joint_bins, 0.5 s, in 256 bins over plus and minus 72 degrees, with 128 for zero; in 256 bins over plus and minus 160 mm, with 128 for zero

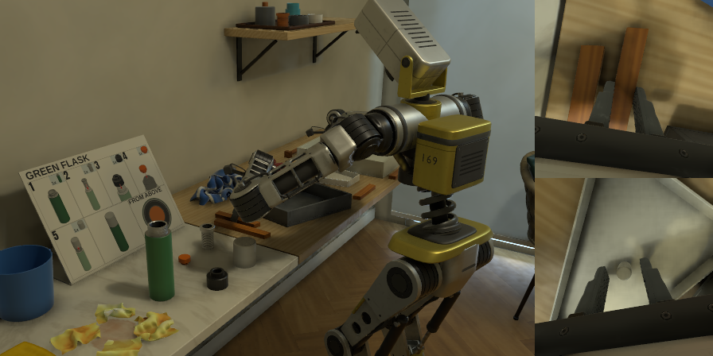R joints 69 25 -69 50 -104 77 -42, 603 -203 805, 10 19 -98, 89 -46 0, 41. L joints 34 55 -49 113 -142 82 65, 457 292 800, 39 13 -91, 32 -95 0, 25. Torso joints 375. Base. Camera -852 1203 1491, 74 -58 -34, -62 -79 0

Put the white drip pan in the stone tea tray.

128 127 128 127 128 128 128 2 128 128 128 128 128 128 128 0 128 128 128 128
